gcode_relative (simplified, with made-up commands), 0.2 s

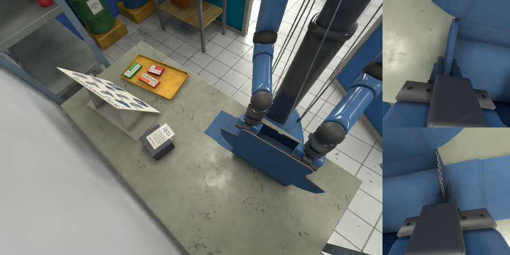R 474 -84 20, 44 -2 -90, -5 -100 0, 7. L 479 157 24, 44 -1 -90, -6 -100 -2, 21. Base. Camera 791 -15 820, -28 -34 -90, -57 81 -13

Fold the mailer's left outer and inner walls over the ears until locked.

T2 G91 G1 X0.5 Y-1.2 Z1.7 A-0.7 B-0.1 C0.1 S21.3
